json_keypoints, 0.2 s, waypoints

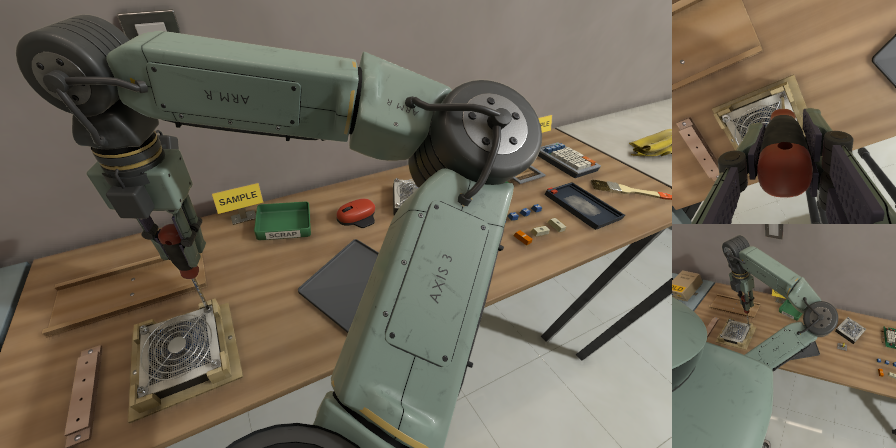R 593 83 201, 0 1 -100, -34 -94 -1, 31. Base. Head -20 44. Camera 233 -28 538, 68 -25 -69, -34 -94 0
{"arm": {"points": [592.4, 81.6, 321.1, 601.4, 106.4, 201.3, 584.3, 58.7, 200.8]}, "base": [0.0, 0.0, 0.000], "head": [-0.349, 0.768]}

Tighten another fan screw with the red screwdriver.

{"arm": {"points": [590.1, 85.2, 343.5, 593.2, 105.3, 223.4, 586.4, 64.3, 223.5]}, "base": [-0.6, 0.2, 0.000], "head": [-0.337, 0.768]}
